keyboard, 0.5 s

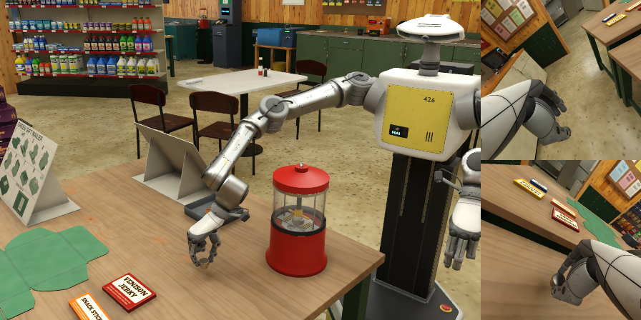R -112 742 1040, 0 100 0, -90 0 -43, 13, tips 15 29 134, 16 71 135, 7 47 74, -11 43 66. L 512 590 833, 0 100 0, 50 0 87, 30, tips 15 -27 134, 25 -73 135, 7 -74 135, -11 -44 71. Base. Camera 794, 0 37 93, 100 0 0

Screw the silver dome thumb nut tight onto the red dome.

R> d43 r100 w13 e1 x13 middle 0 0 -5 ring 0 2 -4
